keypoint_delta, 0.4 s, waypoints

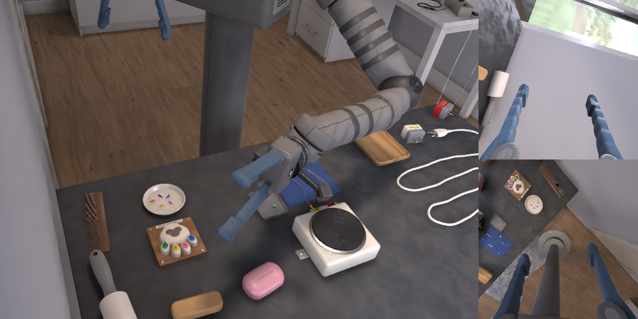R -181 425 870, 0 100 0, -98 0 20, 124. L 41 520 465, -59 -2 -81, 9 -100 -4, 124. Camera 773, 6 67 74, 100 -9 0

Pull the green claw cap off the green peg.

R500500500500500500500500500 L393594533553602434542574544
